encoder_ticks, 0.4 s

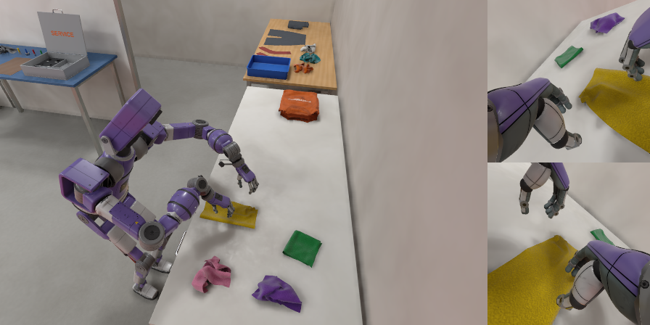R joints 99 13 -81 101 -144 83 -113, 515 95 856, 0 0 -100, 95 30 0, 45, tips 15 17 125, 21 77 125, 4 77 125, -13 78 121. L joints 85 60 -54 102 62 -62 20, 576 260 879, 1 1 -100, -95 31 0, 50, tips 15 -14 124, 21 -79 125, 4 -79 125, -13 -80 121. Torso joints 371. Base. Camera 897 -719 1956, -24 71 -66, 94 34 2
3171,2196,1129,3197,405,2990,764,45,15,17,125,21,77,125,4,77,125,-13,78,121,3018,2728,1430,3208,2751,1342,2272,50,15,-14,124,21,-79,125,4,-79,125,-13,-80,121,371,0,0,2048

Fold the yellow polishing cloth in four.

3146,2175,1133,3136,365,3008,809,46,15,16,125,21,78,125,4,77,125,-13,78,121,2972,2785,1437,3330,2667,1312,2451,51,15,-14,124,21,-79,125,4,-80,125,-13,-80,121,372,0,0,2048
